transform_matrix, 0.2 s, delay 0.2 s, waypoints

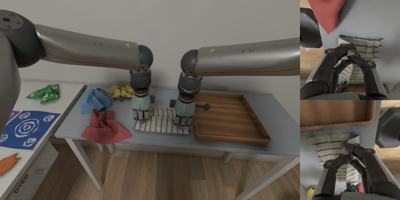R 572 -90 50, 4 0 -100, -100 0 -4, 0, tips 0 -4 145, 23 -3 144, 0 11 149, -23 -4 145. L 585 81 54, 3 0 -100, 100 -1 3, 0, tips 0 3 145, 23 3 144, 0 -12 149, -23 4 145. Base. Camera 140 7 550, 75 7 -66, 9 -100 0
right matrix: -0.004 -0.999 0.043 0.572 -1.000 0.004 0.001 -0.090 -0.001 -0.043 -0.999 0.050; gripper: 0.000; thumb: 0.000 -0.004 0.145; index: 0.023 -0.003 0.144; middle: 0.000 0.011 0.149; ring: -0.023 -0.004 0.145
left matrix: 0.011 0.999 0.033 0.585 1.000 -0.011 0.005 0.081 0.005 0.033 -0.999 0.054; gripper: 0.000; thumb: 0.000 0.003 0.145; index: 0.023 0.003 0.144; middle: 0.000 -0.012 0.149; ring: -0.023 0.004 0.145
base: 0.000 0.000 0.000

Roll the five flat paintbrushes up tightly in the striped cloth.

right matrix: -0.008 -1.000 -0.024 0.579 -1.000 0.008 -0.004 -0.091 0.004 0.024 -1.000 0.042; thumb: 0.000 0.008 0.139; index: 0.023 -0.002 0.144; middle: 0.000 -0.002 0.144; ring: -0.023 -0.007 0.144
left matrix: 0.011 1.000 -0.027 0.594 1.000 -0.011 0.012 0.081 0.012 -0.027 -1.000 0.043; gripper: 0.001; thumb: 0.000 -0.009 0.138; middle: 0.000 0.002 0.143; ring: -0.023 0.006 0.143
